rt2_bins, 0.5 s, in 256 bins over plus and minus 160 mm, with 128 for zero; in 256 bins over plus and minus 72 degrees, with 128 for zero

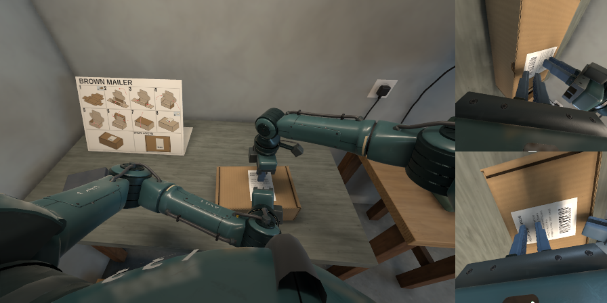R 495 16 95, 0 0 -100, -96 -28 0, 18. L 400 -5 111, 78 -1 -63, 62 16 77, 10. Base. Head 15 46. Camera 106 21 589, 67 18 -72, 26 -96 0

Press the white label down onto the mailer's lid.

0 105 121 143 128 128 128 213 117 199 137 128 129 129 212 128 128 128 128 128
